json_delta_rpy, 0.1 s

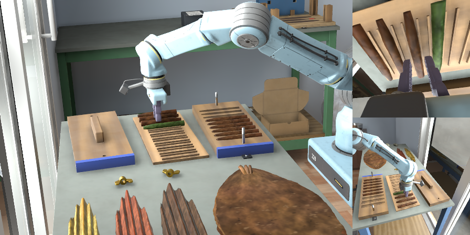R 638 -168 37, 0 1 -100, -5 100 1, 23. Camera 813 1495 627, -13 -93 -34, -99 16 -5

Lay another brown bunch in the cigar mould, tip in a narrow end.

{"arm": {"position": {"x": 0.7, "y": 0.3, "z": -2.6}}}
